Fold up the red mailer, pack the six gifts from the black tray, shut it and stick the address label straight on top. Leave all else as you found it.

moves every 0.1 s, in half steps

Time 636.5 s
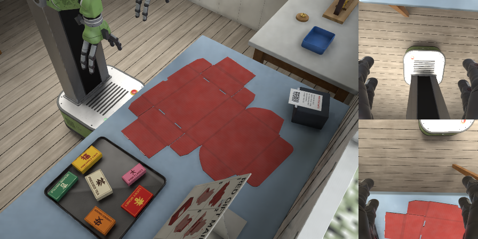C553 R430707472500600500557500582126t518426647i518574647m482574647r482426647e377672520 L473700537500600500443500418126t518574647i518426647m482426647r482574647e434664598

R498498501 L498498501
hold
hold
R500500502 L500500502
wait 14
R501500504 L500500502500498500500t500499500i500501500m500501500r500499500
R510512519t500506500i500494500m500494500r500506500 L502502499500482500500t500494500i500506500m500506500r500494500
R520524536t500512500i500489500m500489500r500511500e494512509 L507504498500464500500t500489500i500512500m500512500r500488500
R525530543t500511500i500489500m500489500r500511500e491508510 L512506495500450500500t500489500i500511500m500511500r500489500
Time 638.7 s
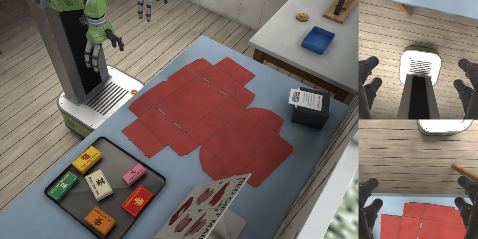C553 R433710476500600500557500582113t518436647i518565647m482565647r482435647e377673521 L474700536500600500458500409113t518565647i518436647m482436647r482564647e434665597

R524528539t500509499i500490499m500490499r500510499e494508509 L514508493500442500500t500491500i500511500m500511500r500489500e506504493
R515516524t500506500i500489500m500489500r500511500 L514508493500436500500t500494500i500510500m500510500r500490500
Rt500505500i500489500m500489500r500511500 L514508491499430498500t500495500i500504500m500504500r500496500
Rt500505500i500488500m500488500r500512500 L517510490499424498500t500495500i500504500m500504500r500496500e512512486
Rt500507500i500489497m500489497r500511497 L519512488500420500500t500498500i500510500m500510500r500490500e512502486
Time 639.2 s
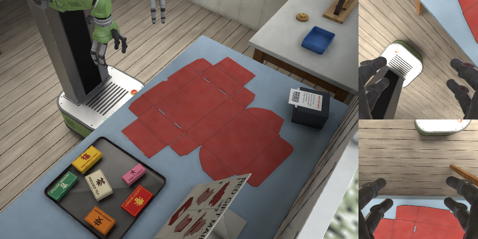C553 R436713480500600500557500582086t518446647i518548647m482548647r482452647e376674522 L478703534500600500518500402092t518555647i518446647m482446647r482554647e437668594

Rt500508500i500489492m500489492r500511492 L523512489500416500500t500503500i500501500m500501500r500499500e513496487
Rt500508500i500487486m500487486r500513486 L523514489500412500500t500498500i500499500m500499500r500501500e513500487
Rt500509496i500488487m500488487r500512487 L524516487499410498500e513498487
Rt500509492i500496493m500496493r500504493 L524514487499410498500e512496486
Rt500509489i500498497m500498497r500502497 L524512487498408500500e513500487
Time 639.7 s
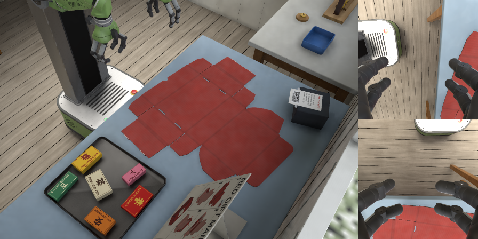C553 R436713480500600500557500582054t518461641i518531631m482531631r482469631e376674522 L485707530500600500582500442089t518553647i518448647m482448647r482552647e440666590

Rt500511488i500499499m500499499r500501499 L521512489498408500500
Rt500510497i500494497m500494497r500506497 L521512491500408500500
Rt500497503i500499500m500499500r500501500 L519510490500410500500
Rt500498499 L516510492500414498500e513510487
Rt500501495 L514510491500418498500e511506488
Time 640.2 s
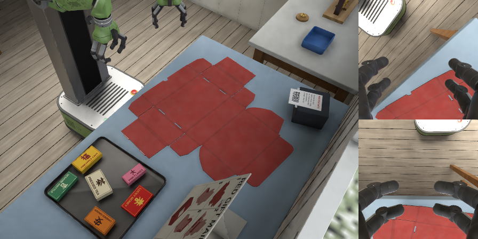C553 R436713480500600500557500582046t518467634i518529631m482529631r482471631e376674522 L490710527500600501598500518089t518553647i518448647m482448647r482552647e444670586

Rt500505497i500493498m500493498r500507498 L514510493498422500500
Rt500509497i500485494m500485494r500515494 L514508493498424500500
Rt500499499i500501500m500501500r500499500 L512506495500430500500
Rt500498499i500508502m500508502r500492502 L512506495500438500500e508504492
L511504496500446500500
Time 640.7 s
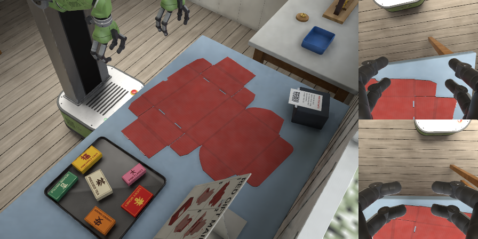C553 R436713480500600500557500582041t518470631i518527630m482527630r482473630e376674522 L493713525500600500570500572089t518553647i518448647m482448647r482552647e447672583

Ri500504501m500504501r500496501 L507502496498454500500
L502502499499472498500
hold
hold
hold
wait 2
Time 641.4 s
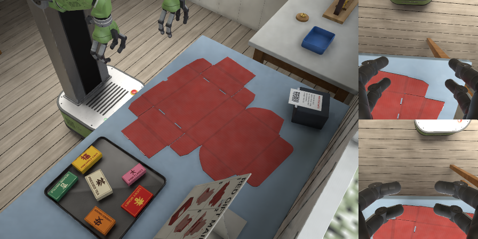C553 R436713480500600500557500582043t518470631i518529630m482529630r482471630e376674522 L494713525501600500557500582089t518553647i518448647m482448647r482552647e448673582

hold
R497498503 L497498503
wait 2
L500498502
hold
B506500497
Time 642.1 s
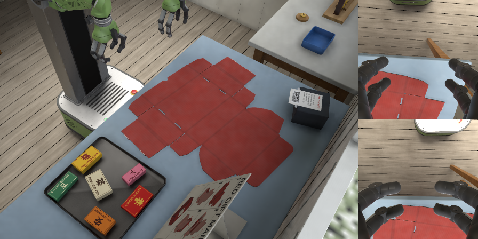C553 R436713480500600500557500582043t518470631i518529630m482529630r482471630e376674522 L494713525501600500557500582089t518553647i518448647m482448647r482552647e447673582

B516501491
B527501485
L505504495501500502500 B537501479
B546501475
L505502495 B552502471
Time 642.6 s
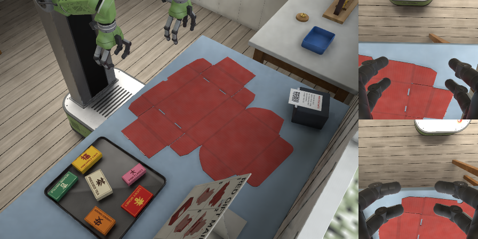C553 R442713470500600500561500579043t518470631i518529630m482529630r482471630e385674515 L502713511500600500562500579089t518553647i518448647m482448647r482552647e460673570

B555501469
B556501469
B554501470
B549501473
B542501476
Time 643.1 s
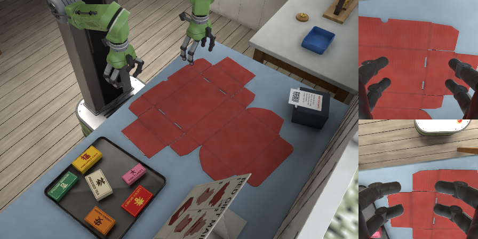C553 R453713448500600500569500572043t518470631i518529630m482529630r482471630e401674499 L518713482500600500570500572089t518553647i518448647m482448647r482552647e481673547

B533501482
B522501487
B511500494
hold
hold
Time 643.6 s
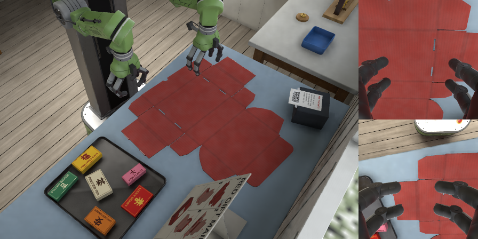C553 R457713439500600500572500569043t518470631i518529630m482529630r482471630e406674493 L523713471500600500572500569089t518553647i518448647m482448647r482552647e488673537

hold
R502500499
hold
hold
hold
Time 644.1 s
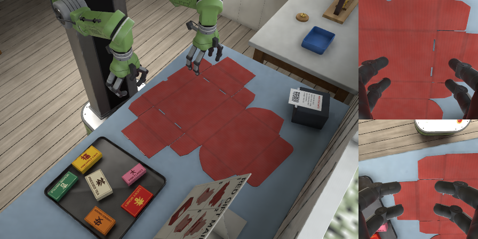C553 R457713439500600500572500569043t518470631i518529630m482529630r482471630e406674493 L523713471500600500572500569089t518553647i518448647m482448647r482552647e489673537

hold
R497498503 L497498503
R500506502e502508499 L500506502e500508498
R500522500e502524499 L500522500e500524498
R500540500e500540498 L500540500e500540498
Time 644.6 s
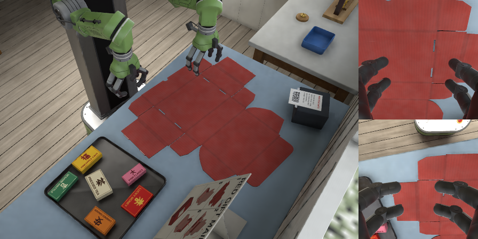C553 R456715440500600500572500569043t518470631i518529630m482529630r482471630e406676493 L522715472500600500572500569089t518553647i518448647m482448647r482552647e489675537

R500548502e500548500 L500548502e500548500
R500546502e500546500 L500546502e500546500
R500534502e500536500 L500534502e500536500
R498516501e500520498 L498516501e500520498
hold
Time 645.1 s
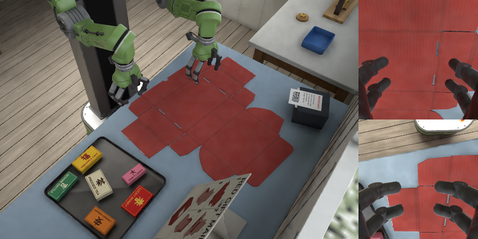C553 R457725440500600500572500569043t518470631i518529630m482529630r482471630e406686493 L523725472500600500572500569089t518553647i518448647m482448647r482552647e489685537

hold
R500500502
hold
R500502502 L500502500
R502520507500500498500e497504503 L498516491
R507544512503500497500e494516507 L497536479e502508492
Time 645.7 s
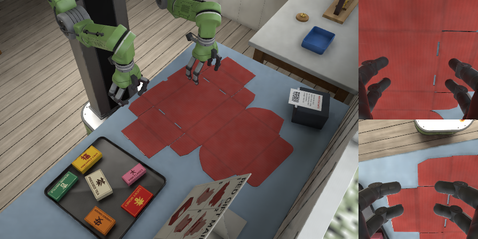C553 R457726440500600500572500569043t518470631i518529630m482529630r482471630e406686493 L522726471500600500572500569089t518553647i518448647m482448647r482552647e489686536

R508564516505500495500 L495554470
R509570513506500493500 L494558464
R504566509504500493500 L494554466
R501554504503500495500 L494544472
R499532504 L495526486
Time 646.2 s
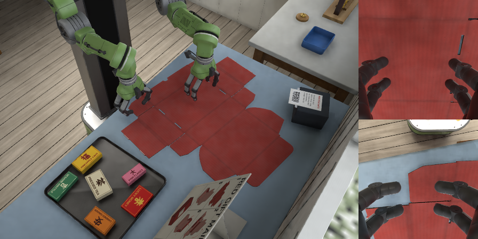C553 R459743442504600505572494569043t518470631i518529630m482529630r482471630e404694495 L521739462500600501572500569089t518553647i518448647m482448647r482552647e490689531

hold
L500498502
hold
hold
hold
